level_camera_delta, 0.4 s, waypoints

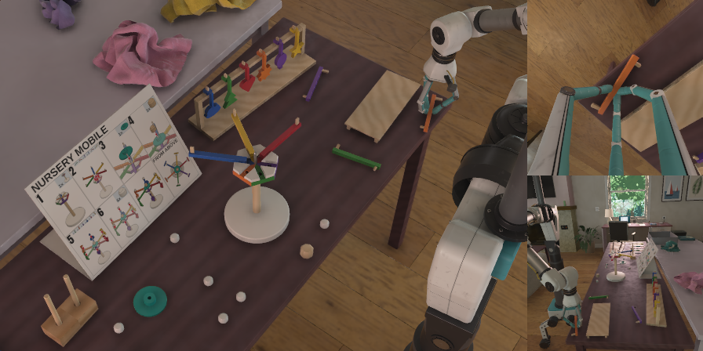R 452 1562 1430, -1 100 0, -95 -1 30, 5, tips 0 -11 197, 3 7 196, -4 7 197. Base. Camera 1574, -1 79 61, 100 1 0

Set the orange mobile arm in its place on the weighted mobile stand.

R498469497500500499549t500534483i464474476m537474476 B500499500
